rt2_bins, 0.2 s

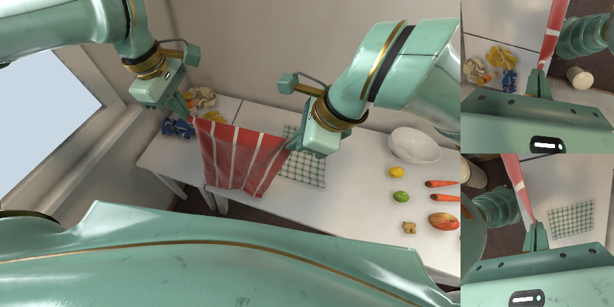R 322 -107 388, 17 14 -98, 97 -19 14, 2. L 366 163 406, 10 -20 -98, -98 17 -13, 2. Base. Head 8 60. Camera 106 10 686, 50 7 -87, 14 -99 0

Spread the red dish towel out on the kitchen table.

0 139 126 118 129 134 128 255 140 126 118 129 133 128 255 128 128 128 128 128
